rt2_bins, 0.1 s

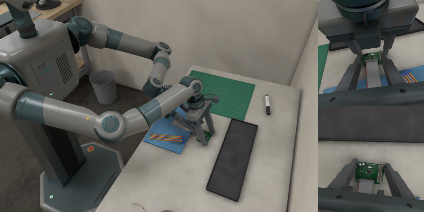R 756 136 16, 37 -5 -93, -13 -99 0, 69. L 700 150 45, 87 -11 -48, -12 -99 0, 49. Camera 905 -587 872, -34 65 -68, 90 43 -4

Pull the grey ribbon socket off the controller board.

0 128 128 128 128 128 128 142 129 127 126 128 128 128 157
